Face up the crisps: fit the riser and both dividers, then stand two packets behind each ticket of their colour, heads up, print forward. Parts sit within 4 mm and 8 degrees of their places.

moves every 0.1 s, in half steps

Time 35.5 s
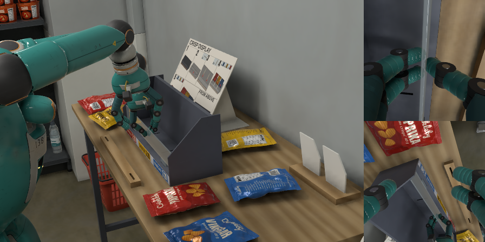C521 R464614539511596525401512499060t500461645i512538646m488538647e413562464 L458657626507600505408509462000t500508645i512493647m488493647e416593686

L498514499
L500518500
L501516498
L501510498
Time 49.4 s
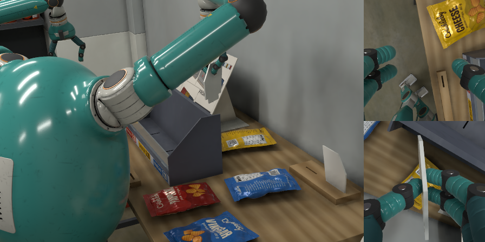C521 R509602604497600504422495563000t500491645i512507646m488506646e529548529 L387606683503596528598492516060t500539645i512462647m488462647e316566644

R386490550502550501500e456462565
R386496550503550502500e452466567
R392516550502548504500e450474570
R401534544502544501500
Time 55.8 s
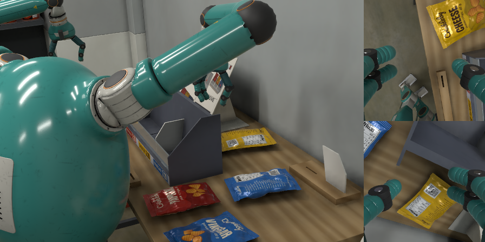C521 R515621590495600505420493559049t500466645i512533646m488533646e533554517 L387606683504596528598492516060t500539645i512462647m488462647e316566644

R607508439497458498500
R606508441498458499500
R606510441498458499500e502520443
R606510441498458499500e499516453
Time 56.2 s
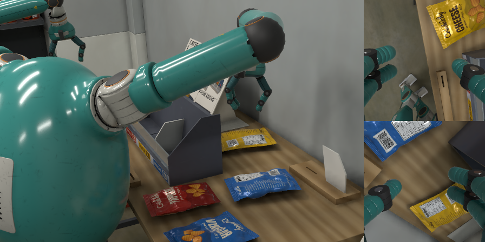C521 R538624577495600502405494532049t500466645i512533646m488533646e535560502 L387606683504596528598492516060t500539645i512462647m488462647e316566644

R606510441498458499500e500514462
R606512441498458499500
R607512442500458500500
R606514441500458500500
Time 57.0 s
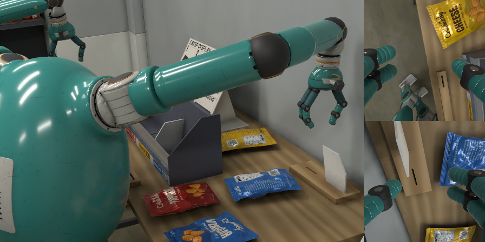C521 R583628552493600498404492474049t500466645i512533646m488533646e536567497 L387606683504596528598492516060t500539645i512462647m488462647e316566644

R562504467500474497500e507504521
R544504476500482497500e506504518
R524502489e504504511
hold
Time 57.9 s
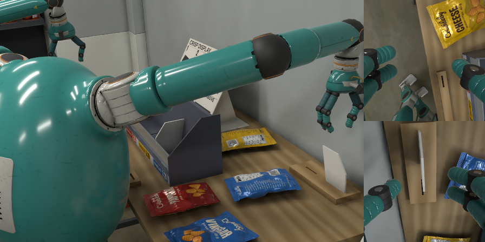C521 R591629547493600497408493463049t500466645i512533646m488533646e538569501 L387606683504596528598492516060t500539645i512462647m488462647e316566644

R498518499i500496500m500495500
R498536499t500504500
R498550499t500504500i500496500m500495500
R498556499t500504500i500496500m500495500
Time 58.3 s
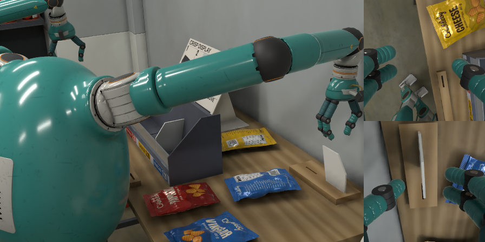C521 R591636547493600497407493463041t500471645i512529646m488528646e538571500 L387606683504596528598492516060t500539645i512462647m488462647e316566644

R498556499t500504500i500496500m500495500
R498552499t500504500i500496500m500495500
R500546500t500504500i500496500m500495500
R500544500t500504500i500496500m500495500
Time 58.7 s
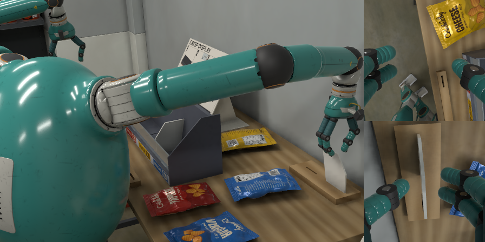C521 R590647547493600497407493463030t500476645i512524646m488522646e539574500 L387606683504596528598492516060t500539645i512462647m488462647e316566644

R500538500t500504500i500496500m500495500
R500532500t500504500i500496500m500495500
R500520500t500504500i500496500m500495500
Rt500504500i500496500m500495500
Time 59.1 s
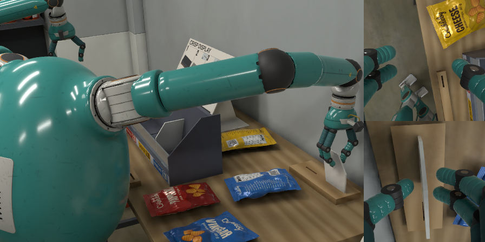C521 R590654547493600497408493463020t500480645i512520646m488516646e540577501 L387606683504596528598492516060t500539645i512462647m488462647e316566644

Rt500504500i500496500m500495500
Rt500504500i500496500m500495500
Rt500504500i500496500m500495500
Rt500504500i500496500m500495500
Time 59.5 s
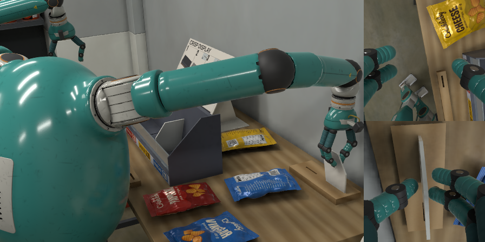C521 R590654547494600497407493463011t500485645i512515646m488510647e540577501 L387606683504596528598492516060t500539645i512462647m488462647e316566644

Rt500504500i500496500m500495500
Rt500504500i500496500m500495500
Rt500504501i500496501
Rt500499500i500496500m500500499
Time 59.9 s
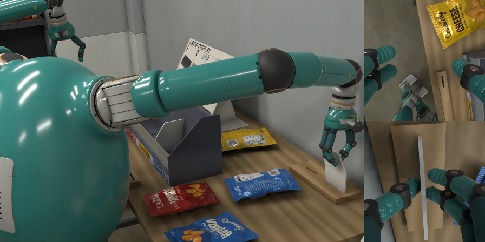C521 R590654547494600497408493463003t500489646i512511646m488507647e540577501 L387606683504596528598492516060t500539645i512462647m488462647e316566644

Ri500496500m500500499
Ri500495500
Ri500495500
R500498500t500509497i500496498m500494498e499492504
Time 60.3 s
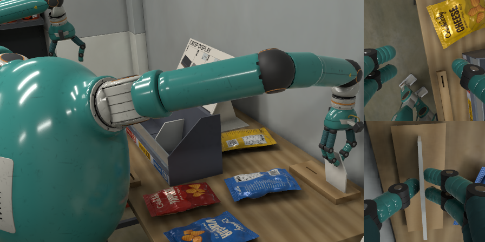C521 R591654547494600497407493463003t500487646i512506647m488507647e540577501 L387606683504596528598492516060t500539645i512462647m488462647e316566644

R500484500t500517493i500491495m500488495
R500466500t500522489i500487492m500484492
R500454500i500486492
R500442500i500485492m500484492
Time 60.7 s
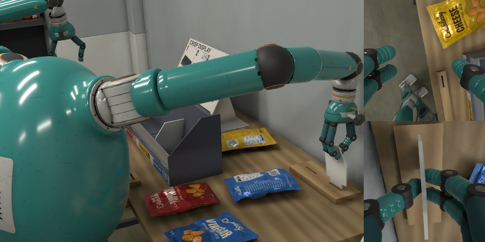C521 R590648547494600497407493463000t500491645i512506646m488506646e539574500 L387606683504596528598492516060t500539645i512462647m488462647e316566644

R499424502t500519490i500485493
R493408505500502500500
R477404520500508500500
R456414536498514499500
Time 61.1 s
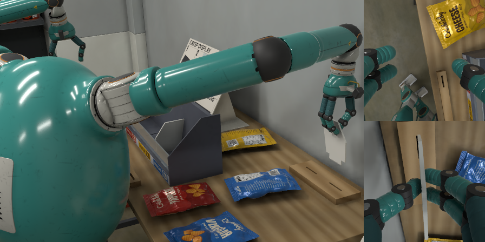C521 R588630549494600498406494465000t500491645i512506646m488506646e537569499 L387606683504596528598492516060t500539645i512462647m488462647e316566644

R433438556498524499500e490468500
R414462573498530499500e492472507
R407472579500532500500e496478515
R407474579500532500500e497480523
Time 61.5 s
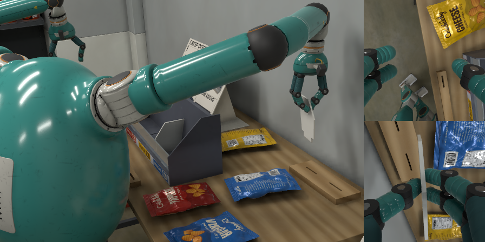C521 R571619563495600499401495485000t500491645i512506646m488506646e536563500 L387606683503596528598492516060t500539645i512462647m488462647e316566644

R405474578500534500500
R404474580500534500500
R407476579499534502500
R407474579500534500500e492470555
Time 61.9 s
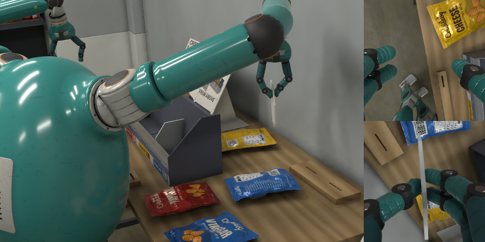C521 R551614580495600500401495509000t500491645i512506646m488506646e535559508 L387606683503596528598492516060t500539645i512462647m488462647e316566644

R407474579502534501500
R407474579502534501500
R407474579500532500500
R407474579500532500500e474468574
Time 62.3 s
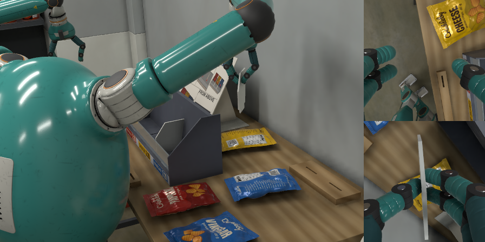C521 R530608598496600501406496534000t500491645i512506646m488506646e532553522 L387606683504596528598492516060t500539645i512462647m488462647e316566644

R407474579502534501500e468466576
R407474579502534501500m500483491e462468577
R407478579500534500500e455472582
R407480579501534498500e450476583
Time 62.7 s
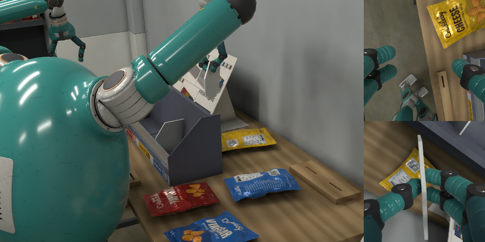C521 R510603615496600502417496556000t500491645i512506646m488506646e524546540 L387607683503596528598492516060t500539645i512462647m488462647e317566644

R405484581503532500500e444480581
R404494580502532501500e440488582
R404496582502534501500e431492583
R404500582502534501500e425498581
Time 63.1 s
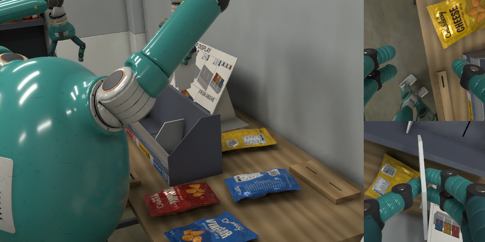C521 R491601630497600503431495572000t500491645i512506646m488506646e510543558 L387606683503596528598492516060t500539645i512462647m488462647e317566644

R404496582503534500500e419504576
R403500581503534500500e411512577
R408516578502532501500e410522572
R419536571502528501500e418532562
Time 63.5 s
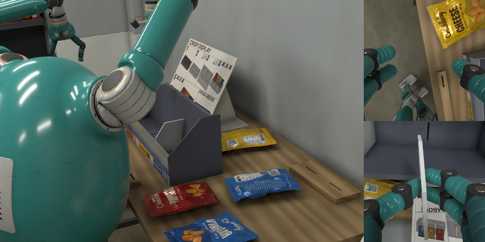C521 R468602650497600505454494589000t500491645i512506646m488506646e491545575 L387606683503596528598492516060t500539645i512462647m488462647e316566644

R447572547503520500500
R477604520
R496614505502502501500e519540515
R502598501e516534512
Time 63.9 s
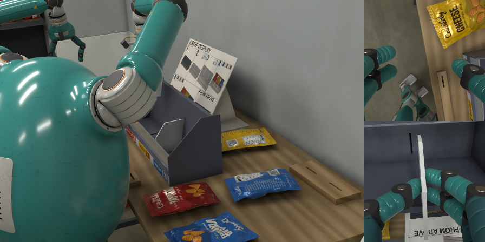C521 R460621656498600506463494593000t500491645i512506646m488506646e486554583 L387606683503596528598492516060t500539645i512462647m488462647e316566644

R502574501e511526509
R500552500
R500528500
hold
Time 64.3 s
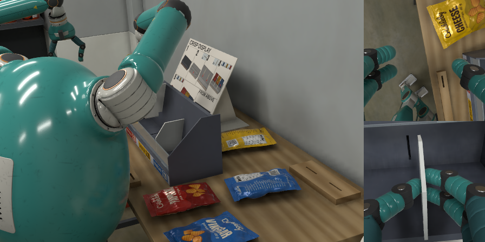C521 R461633657498600506463493593000t500491645i512506646m488506646e488559584 L387606683504596528598492516060t500539645i512462647m488462647e316566644

hold
hold
R501508483501498498500
R502516468
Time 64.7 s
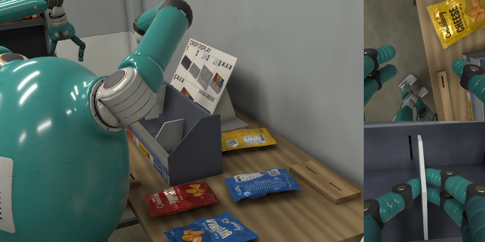C521 R461634654498600507462493592000t500491645i512506646m488506646e489558584 L387606683504596528598492516060t500539645i512462647m488462647e316566644

R502522468504498498500
R500530477
R499536489
R497538498
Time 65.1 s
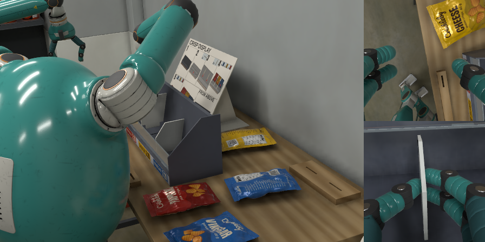C521 R461640650499600509461492592000t500491645i512506646m488506646e492558582 L387606683504596528598492516060t500539645i512462647m488462647e316566644

R498532499e494510508
R498524499
R498516499
R500514500
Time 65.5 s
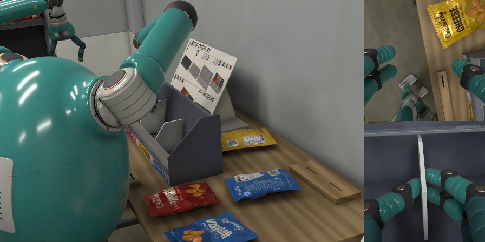C521 R460646650499600508461492592000t500491645i512506646m488506646e492560583 L387606683504596528598492516060t500539645i512462647m488462647e316566644

R502510501
R502510501
R500512500
R500514500
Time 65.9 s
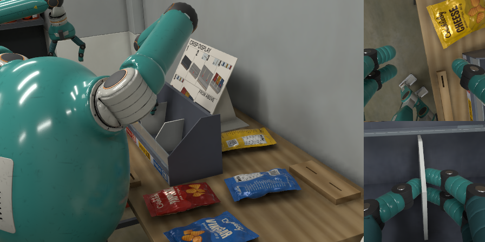C521 R460649650499600508461492592000t500491645i512506646m488506646e492561584 L387606683504596528598492516060t500539645i512462647m488462647e316566644

R500516500
R500516500
hold
hold
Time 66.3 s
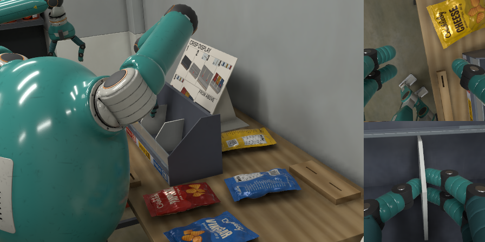C521 R460650650499600509461492592000t500491645i512506646m488506646e492562584 L387606683504596528598492516060t500539645i512462647m488462647e316566644

hold
Rt500514493i500489495m500487493
Rt500505498i500496498m500495498
Rt500499500i500501500m500501500
Rt500498500i500502500m500502500
Rt500497500i500503500m500503500
R500498500t500496500i500504500m500504500
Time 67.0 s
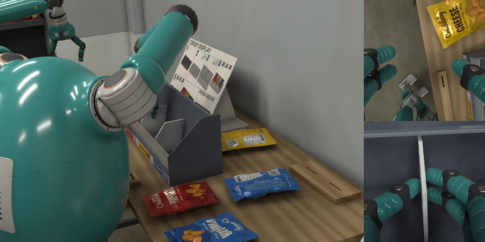C521 R460651650499600508461492592002t500488645i512508646m488508646e492563584 L387606683504596528598492516060t500539645i512462647m488462647e316566644

R500482500t500487500i500513500m500514500
R500466500t500484500i500518500m500519500
R498452499
R498446499t500493500e496470489
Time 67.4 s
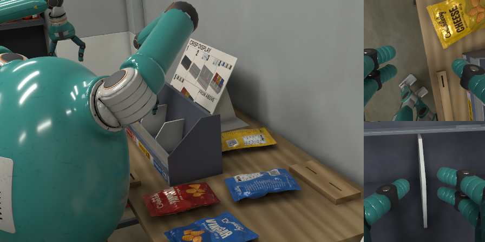C521 R460645650499600508461492592034t500473645i512524646m488524646e492560583 L387606683504596528598492516060t500539645i512462647m488462647e316566644

R500454500
R500466500
R502480501
hold
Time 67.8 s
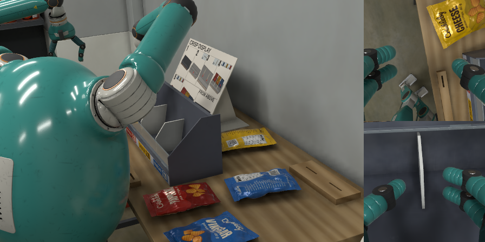C521 R460637650499600508461492592040t500471645i512527646m488528646e492556581 L387606683504596528598492516060t500539645i512462647m488462647e316566644

R500500500
hold
R501496498t500495500i500506500m500505500
R514482496t500487500i500514500m500513500
R531464494498504499500t500479500i500521500m500521500
